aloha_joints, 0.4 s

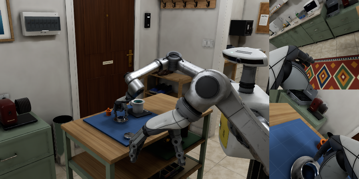R joints 99 57 -100 91 -110 65 -95, 694 -223 902, 0 0 -100, 92 -39 0, 37, tips 13 15 134, 16 89 136, 7 47 80, -11 44 71. L joints -22 88 68 119 99 -97 24, 382 552 1156, 0 0 -100, -100 0 0, 104, tips 9 10 133, 25 -112 135, 7 -113 135, -11 -113 131. Torso joints 607. Camera 342 1088 1511, 19 -93 -30, -98 -20 2
[-0.378, 1.537, 1.184, 2.083, 1.721, -1.698, 0.427, 1.00, 0.009, 0.010, 0.133, 0.025, -0.112, 0.135, 0.007, -0.113, 0.135, -0.011, -0.113, 0.131, 1.735, 1.000, -1.746, 1.585, -1.920, 1.138, -1.664, 0.35, 0.013, 0.015, 0.134, 0.016, 0.089, 0.136, 0.007, 0.047, 0.080, -0.011, 0.044, 0.071, 0.607]

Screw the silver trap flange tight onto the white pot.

[-0.378, 1.538, 1.182, 2.083, 1.721, -1.697, 0.427, 1.00, 0.009, 0.010, 0.133, 0.025, -0.112, 0.135, 0.007, -0.113, 0.135, -0.011, -0.113, 0.131, 1.722, 0.990, -1.748, 1.580, -1.934, 1.129, -1.652, 0.32, 0.013, 0.017, 0.134, 0.016, 0.084, 0.136, 0.007, 0.047, 0.080, -0.011, 0.044, 0.070, 0.607]
